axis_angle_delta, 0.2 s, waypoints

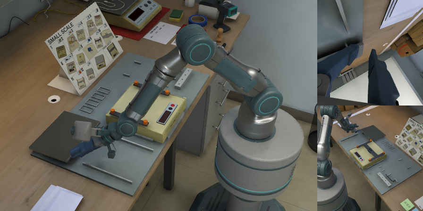R 595 475 96, 71 44 -55, 4 75 66, 30. Base. Camera -149 1273 1259, 33 -67 -66, -89 -45 1

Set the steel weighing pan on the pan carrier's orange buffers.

position: 1.3 -3.4 0.6; rotation: 0.62 0.03 -0.78 25.5
base: 0.0 0.0 0.0
